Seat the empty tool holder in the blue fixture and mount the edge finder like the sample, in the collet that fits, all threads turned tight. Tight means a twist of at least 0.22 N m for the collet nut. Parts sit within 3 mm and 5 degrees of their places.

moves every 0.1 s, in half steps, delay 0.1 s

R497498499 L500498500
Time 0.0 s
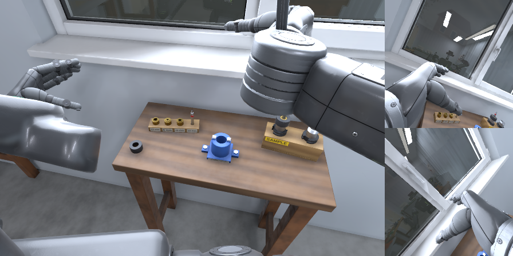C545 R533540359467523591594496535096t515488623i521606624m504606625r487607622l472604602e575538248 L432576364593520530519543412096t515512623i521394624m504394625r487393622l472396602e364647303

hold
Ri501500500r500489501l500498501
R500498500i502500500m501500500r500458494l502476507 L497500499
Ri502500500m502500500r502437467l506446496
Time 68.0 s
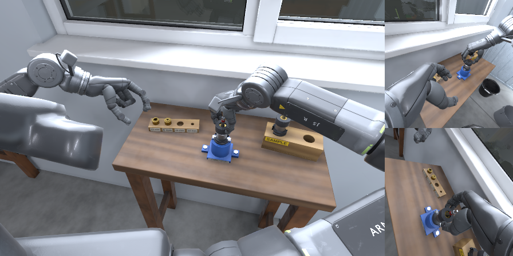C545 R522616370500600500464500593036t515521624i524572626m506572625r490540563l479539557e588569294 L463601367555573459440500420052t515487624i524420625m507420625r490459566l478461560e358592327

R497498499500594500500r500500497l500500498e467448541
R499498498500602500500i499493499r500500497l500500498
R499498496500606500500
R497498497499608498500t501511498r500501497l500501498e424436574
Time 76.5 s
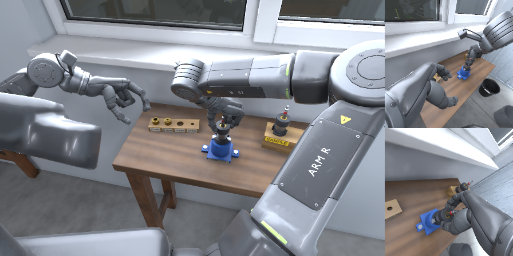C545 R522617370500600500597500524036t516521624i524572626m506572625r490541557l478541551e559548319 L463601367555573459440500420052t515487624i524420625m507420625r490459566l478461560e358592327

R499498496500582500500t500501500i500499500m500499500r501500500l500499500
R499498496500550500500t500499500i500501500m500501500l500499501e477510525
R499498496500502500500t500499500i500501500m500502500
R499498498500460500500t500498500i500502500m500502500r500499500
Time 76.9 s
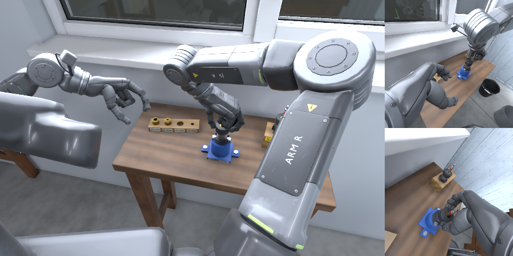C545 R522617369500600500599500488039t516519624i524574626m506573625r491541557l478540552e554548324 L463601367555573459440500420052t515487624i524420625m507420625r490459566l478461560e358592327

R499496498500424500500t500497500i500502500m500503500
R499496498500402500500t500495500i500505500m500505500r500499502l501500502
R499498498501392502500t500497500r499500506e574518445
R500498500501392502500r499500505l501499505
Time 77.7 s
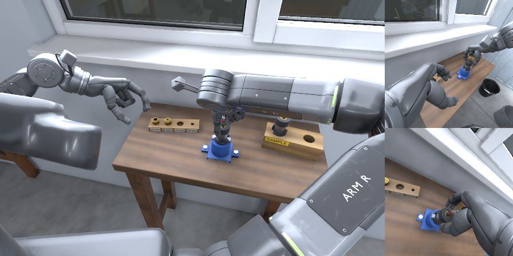C545 R522617369500600499528501596049t515515624i524579626m507579626r490540563l479539558e581559302 L463601367555573459440500420052t515487624i524420625m507420625r490459566l478461560e358592326

R499496498501398502500r500500502
R500498500501406502500t500502500i500498500m500497500r500500502l500500501e537558458
R500496500503422501500t500505500i500495500m500495500
R499498498502438499500t500505500i500495500m500495500
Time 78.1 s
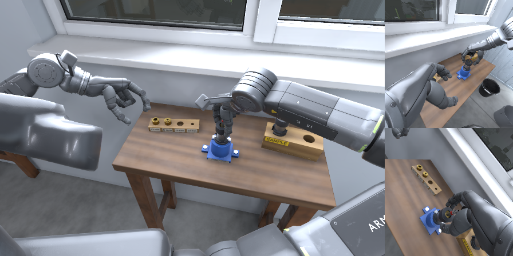C545 R522617370500600500463500593045t515517624i523577626m507576626r490540566l478539559e589570293 L463601367555573459440500420052t515487624i524420625m507420625r490459566l478461560e358592327

R497496499500464500500t500505500i500494500m500495500
R497498499500486500500t500504500i500494500m500498500
Rt500499500i500494500m500500499
Rt500503499i500498499m500498499
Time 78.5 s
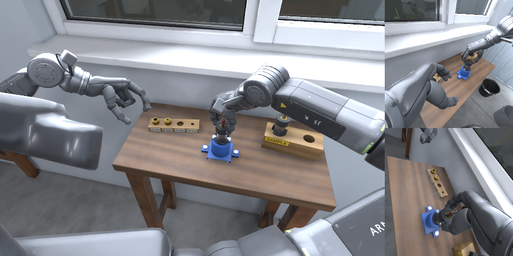C545 R522617370500600500449500586039t515519625i524571626m506573625r490540566l478539559e589571293 L463601367555573459440500420052t515487624i524420625m507420625r490459566l478461560e358592327

R499498496500500500500t501508499i500497499m500495499r500500498l501500498
R499498496500510500500t501506499i500499499m500497500r500500497
R499498496500530500500t501506499i500497499m500497499l501500497
R499498496500552500500t501507499i499496499m500496499r500500497
R499498498499574498500t501508499m500495499r500500497l500500498e482468523
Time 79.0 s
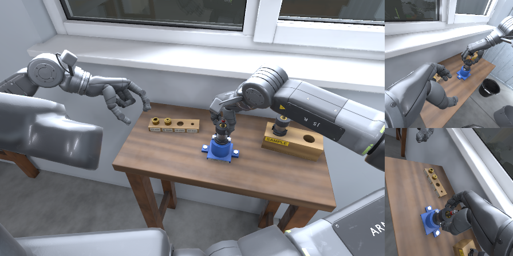C545 R522617370500600500461500592037t515521624i524572625m507573625r490540563l479539557e589570293 L463601367555573459440500420052t515487624i524420625m507420625r490459566l478461560e358592327

R499498498499590498500r500500497l500500498
R497498499500600500500t501508498i499494499m499494498r500500497l500501498
R497498499500606500500l501501498e440434567
R499498498500610500500t501509498r500501497l500501498
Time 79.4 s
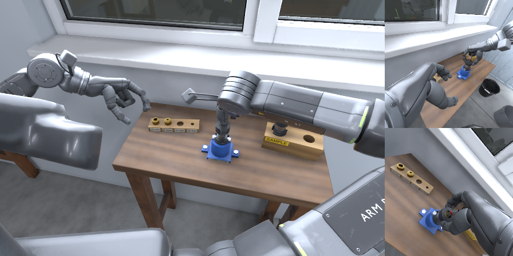C545 R522617370500600500524500597036t515522624i524572625m506573625r490540560l479540554e580558303 L463601367555573459440500420052t515487624i524420625m507420625r490459566l478461560e358592327

R499496498500608500500l500501498
R499496496500608500500e414456571
R499496496499608498500r500501499l500501499
R499498496500608500500t501510498m500494499l500501499
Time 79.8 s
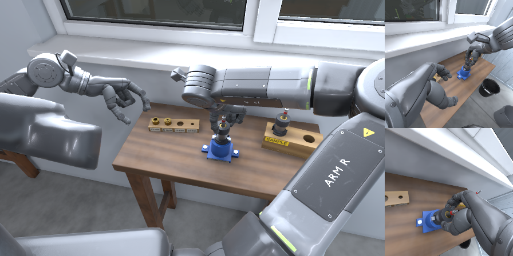C545 R522617370500600500585500553036t515521624i524572625m506572625r490541557l479541552e563549317 L463601367555573459440500420052t515487624i524420625m507420625r490459566l478461560e358592327

R499496496500604500500t500507499i499496499m500496499e435494551
R499496496500584500500t500502500i500499500m500499500l500499500
R499496496500556500500t500499500i500501500m500501500r500499500
R499498498500508500500t500499500i500501500m500502500
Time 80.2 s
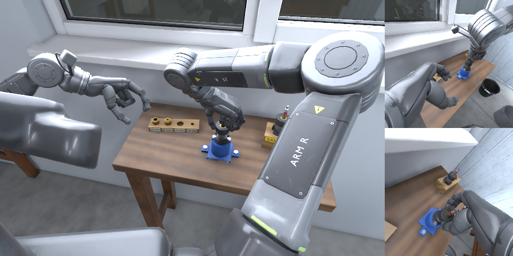C545 R522617370500600500599500489037t515521624i524573625m506572625r490542557l478541551e553548324 L463601367555573459440500420052t515487624i524420625m507420625r490459566l478461560e358592327

R499498498500464500500t500498500i500502500m500503500
R501498497500426500500t500498500i500502500m500503500e539502472
R501498497500402500500t500497500i500503500m500503500
R499498498501394502500t500497500i500503500r500500502l501500502
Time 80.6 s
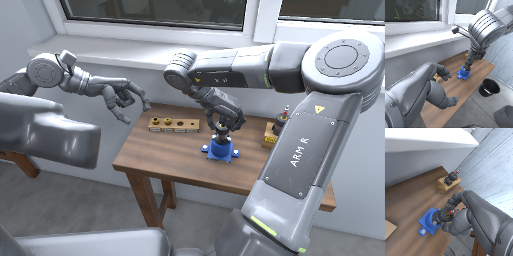C545 R522617369500600499598500520042t515519624i524575625m506576625r491541557l478541551e560548319 L463601367555573459440500420052t515487624i524420625m507420625r490459566l478461560e358592327

R499498498501392502500m500502500r500499504l501499503e578532442
R499498498500392500500r500500507
R499496498502392499500t500499500l500499505
R499496498502392499500e578566430
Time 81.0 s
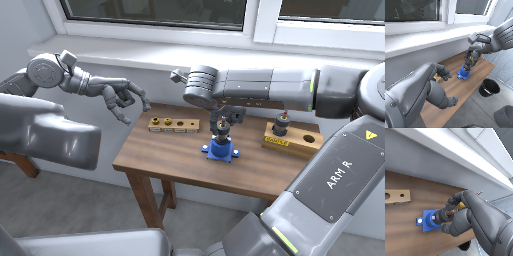C545 R522617370500600499556501583047t515516624i524578625m506578625r491540562l479540554e576555306 L463601367555573459440500420052t515487624i524420625m507420625r490459566l478461560e358592327

R499498498500394500500r499500502l500499504
R499498498500400500500r499500502l500500502
R499498498501404502500t500502500i500498500m500499500r500500502
R499498498501418502500t500505500i500495500m500495500
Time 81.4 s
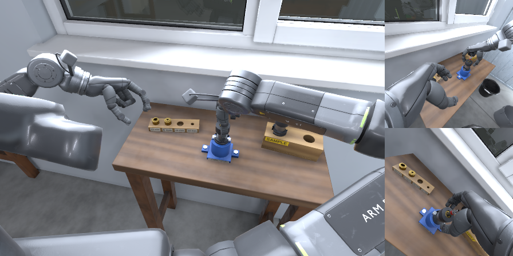C545 R522617369501600500485500599047t515516624i524578625m506578625r490540565l478539559e588568294 L463601367555573459440500420052t515487624i524420625m507420625r490459566l478461560e358592327

R500498500501436502500e513530487
R497496499502462499500t500504500i500495500m500495500
R499498498500484500500t500504500i500495500m500495500
R499496496500496500500t500499500i499500500
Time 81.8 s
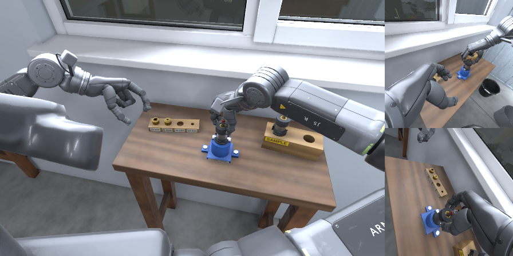C545 R522617370500600500449500586038t515520624i524573625m506573625r490540566l478539559e589572293 L463601367555573459440500420052t515487624i524420625m507420625r490459566l478461560e358592327

Rt500502500i499499500m500499500
Rt500507499i499496499m500498499r500500498l501500499
R499498498500508500500t501512498i500494499m500495498r500500497l501500497
R499498498500528500500t501510498
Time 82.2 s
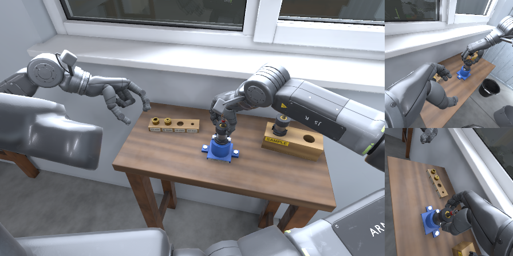C545 R522617370500600500449500586037t515521624i524572626m506573625r490540565l479539559e589572293 L463601367555573459440500420052t515487624i524420625m507420625r490459566l478461560e358592327

R497498499499552498500t501511498i499493499m500493498r500500497l501500497
R497498497499574498500r500500497
R497498497500588500500l500500498e472454535
R499498496500598500500r500500497l500500498
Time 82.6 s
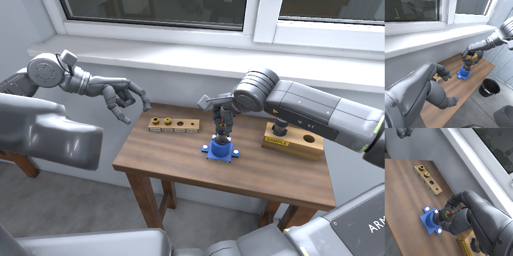C545 R522617370500600500486500599036t515522624i524572626m506572625r491540562l480539555e586565296 L463601367555573459440500420052t515487624i524420625m507420625r490459566l478461560e358592327

R499498498500606500500e440436567
R499498498499608498500i499492498r500500497l500501498
R497498499500608500500
R499498496500610500500e415456573
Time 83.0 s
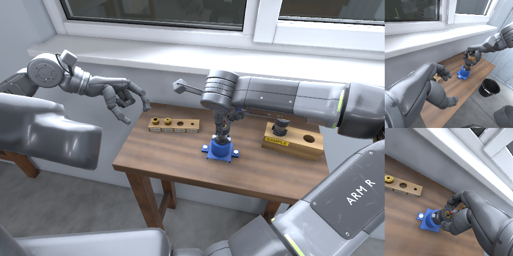C545 R522617370500600500557500582036t515521624i524572625m506572625r491540558l479540553e572552310 L463601367555573459440500420052t515487624i524420625m507420625r490459566l478461560e358592327

R499498496500608500500i499493499r499501499l500501499
R499498496499608498500
R499498496499604498500t501508499i499495499m500495499r500501499e433492552
R499498496500588500500t500503500i500498500m500498500r501500500
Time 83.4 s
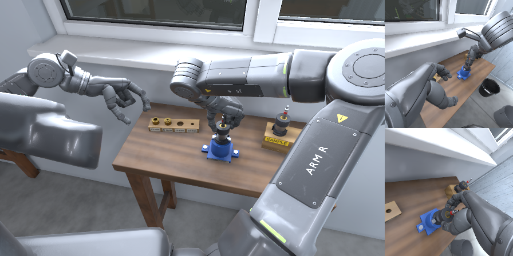C545 R522617370500600500598500518036t515521624i524572626m506572625r490541557l478541552e556547321 L463601367555573459440500420052t515487624i524420625m507420625r490459566l478461560e358592327

R499498496500558500500t500499500i500501500m500501500r501499501l500499501
R499498496500514500500t500499500i500501500m500501500
R499498496500468500500t500498500i500502500m500502500
R499496498501428502500t500498500i500502500m500502500e537500473
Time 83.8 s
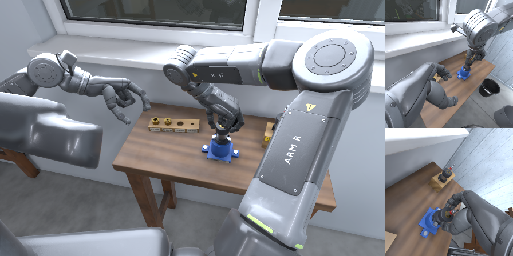C545 R522617370500600500599500490039t515520624i525574626m506573625r491540558l478540552e554547323 L463601367555573459440500420052t515487624i524420625m507420625r490459566l478461560e358592327

R500498500501404502500t500496500i499504500m500505500r499500501l501500501
R502498499500394500500r499499502l500500503e570518451
R501498497500392500500r499501505
R499496498500392500500r500501504l500499502
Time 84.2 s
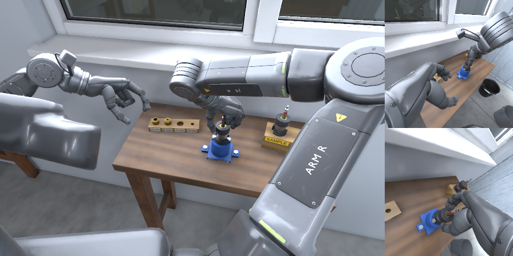C545 R522617370500600499584500554047t515516624i524578626m506578626r490539560l478540554e568550313 L463601366555573459440500420052t515487624i524420625m507420625r490459566l478461560e358592327

R499498498502394499500r500500503l500500502e583554432
R499498496502392499500r500500502
R499498496501392502500r500500502l500500502
R499498498501398502500r500500502
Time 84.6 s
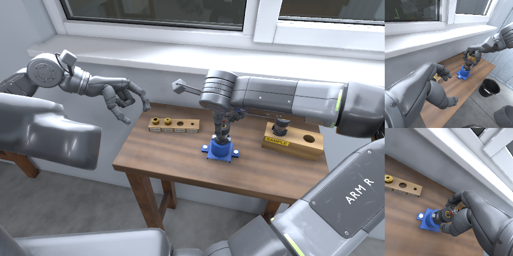C545 R522617369500600500522500597048t515516624i524578626m506578626r490540564l478540557e584562299 L463601367555573459440500420052t515487624i524420625m507420625r490459566l478461560e358592327

R500498500500406500500t500501500i500498500m500498500r500500502l501499503e538560458
R500496500500418500500t500505500i500494500m500495500
R499498498500434500500m500495500
R497496499503458501500t500505500i500494500m500495500
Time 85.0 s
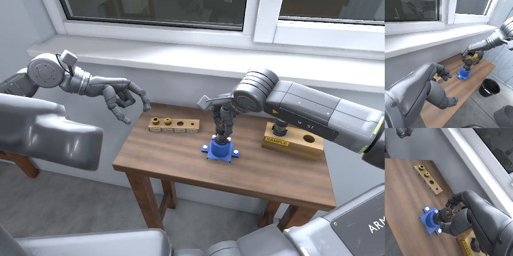C545 R522617370500600499460501592042t515518624i524574626m506575626r490540566l479539560e589571293 L463601367555573459440500420052t515487624i524420625m507420625r490459566l478461560e358592327

R497496499503482501500t500504500m500494500
R499498498500496500500t499500500i500498500m500499500
R499498496t500505499i500497499m500498499r500500499l500500499
Rt500510498i499495499m500496498r500500497l500500497
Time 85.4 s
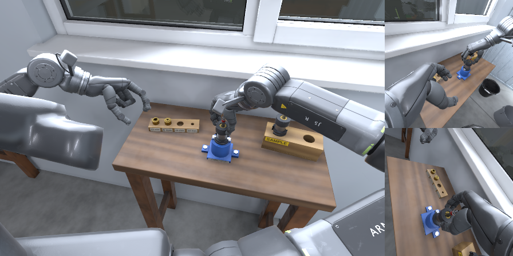C545 R522617370500600500449500586038t515519625i524572626m506573626r490540566l479539560e589572293 L463601367555573459440500420052t515487624i524420625m507420625r490459566l478461560e358592327

R499498498500506500500t500512498i499494499m500495498l501500497
R499498498500524500500r500500497
R499498496500548500500t500512498i499492498m500494498r500500497l501501497
R499498496499572498500t501511498m500493498r500500497
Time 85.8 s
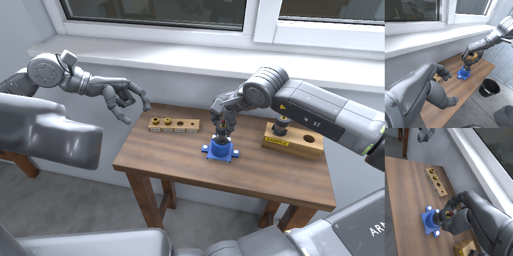C545 R522617370500600500458500591036t515522624i524572626m506573625r490540563l479539557e589570293 L463601367555573459440500420052t515487624i524420625m507420625r490459566l478461560e358592327

R499498498499588498500r500500497l500500498e472458537
R499498498499598498500r500500497l500500498
R499498496500606500500
R499498496500608500500
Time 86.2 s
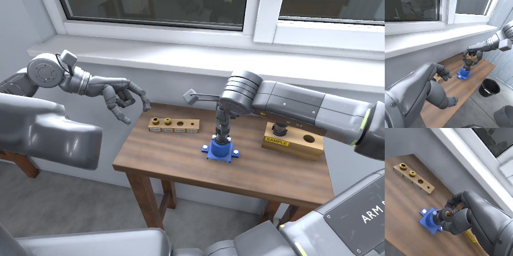C545 R522617370500600499521501598036t515522624i524571625m506573625r490540559l479540554e581559302 L463601367555573459440500420052t515487624i524420625m507420625r490459566l478461560e358592327

R499498498500608500500r500501498l500501498e419440574
R499498496499608498500
R499498496499608498500e417468568
R499498496500608500500r499501499l500501499
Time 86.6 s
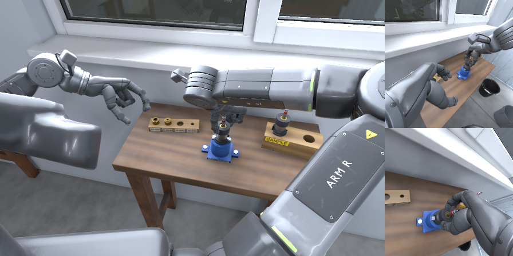C545 R522617370500600500583500556036t515521624i524571625m506572625r491541557l479541552e564549316 L463601367555573459440500420052t515487624i524420625m507420625r490459566l478461560e358592327

R499498496500606500500t501509498i499494499m500495499
R499498496499586498500t500503500i500498500m500498500r500501500e450500540
R499498496500562500500t500499500i500501500m500501500r501499501l500499501
R499498496500518500500i500501500m500501500
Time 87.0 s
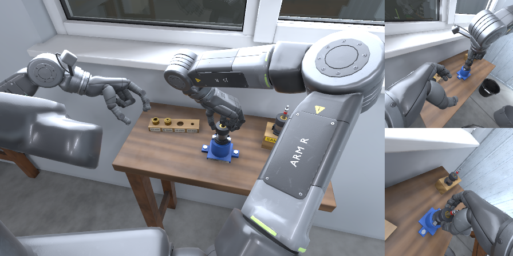C545 R522617370500600500600500491037t515521624i524572626m506572625r490541557l478541551e553548324 L463601367555573459440500420052t515487624i524420625m507420625r490459566l478461560e358592327

R499498498500474500500t500498500i499501500m500502500
R499496498500432500500t500498500i500502500m500503500e534502476
R499498498501406502500t500495500i500505500m500505500
R499498498501394502500t500496500i500505500r499499502l500500503
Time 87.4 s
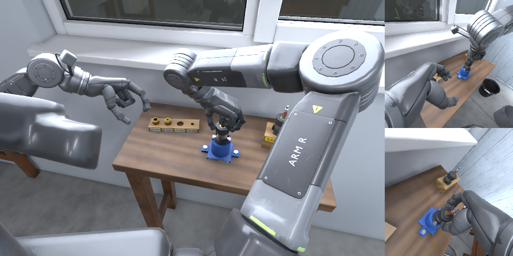C545 R522617369500600499599500517042t515518624i524575626m506575625r491540558l478540552e559548319 L463601367555573459440500420052t515487624i524420625m507420625r490459566l478461560e358592327

R501498497502394499500r499501505l501499503e576524443
R499496498502394499500i500501500r499500505
R499498498500392500500r500499503l501498503
R499498498500392500500r500500502e581566428
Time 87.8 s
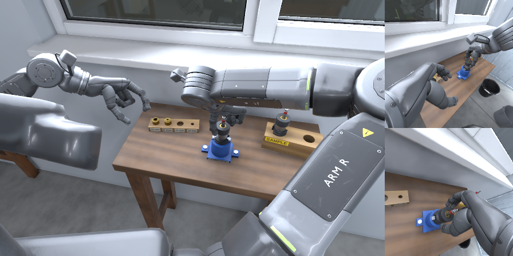C545 R522617370500600500559500581049t515515624i524579626m506579625r490540562l479539555e576554307 L463601367555573459440500420052t515487624i524420625m507420625r490459566l478461560e358592327

R499498498500394500500r500500502l500500502
R499498498501398502500r500501503l500500502
R499498498501402502500t500501500i500499500m500499500l500501503
R500496500501416502500t500505500i500494500m500495500
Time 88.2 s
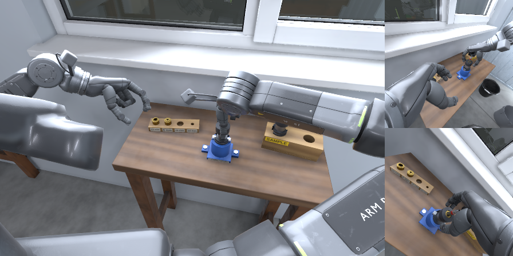C545 R522618369500600499489501599049t515515624i524579626m506579625r490540565l479538558e588567295 L463601367555573459440500420052t515487624i524420625m507420625r490459566l478461560e358592327

R500496500502432499500
R497496499502454499500t500505500i500494500m500495500
Rt500504500i500494500m500495500
Rt500499500i499494500m500495500
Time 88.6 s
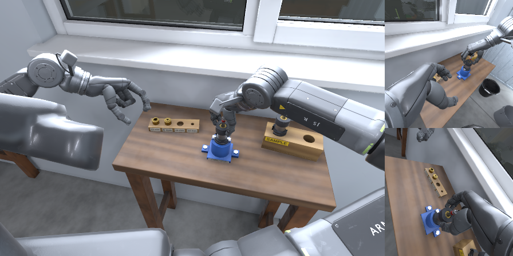C545 R522617370500600500449500586039t515519625i524572626m506573626r490540566l479539560e589571293 L463601367555573459440500420052t515487624i524420625m507420625r490459566l478461560e358592327

R499498498t500502499i499498499m500499499
Rt500507499i499497499m500498499r500500499l500500499
Rt501512498i499496498m500496498r500500497l501500497
R499498496500504500500t501513498i499494499m500495499
R499498498500524500500i499493499m500494499r500500497l501501497e499502504
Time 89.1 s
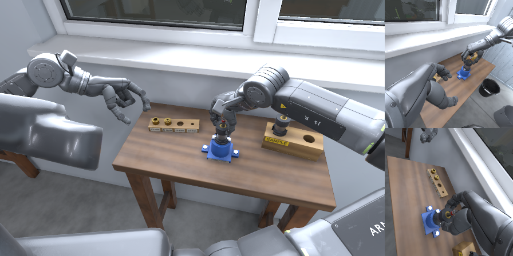C545 R522617370500600500449500586036t515521624i524571625m506572625r490540564l479539557e589571293 L463601367555573459440500420052t515487624i524420625m507420625r490459566l478461560e358592327

R499498498500546500500m500494498r500500497l501500497
R499498498499570498500t501511498l500500498
R499498496499586498500r500500497l500500498
R499498496500598500500e459442548
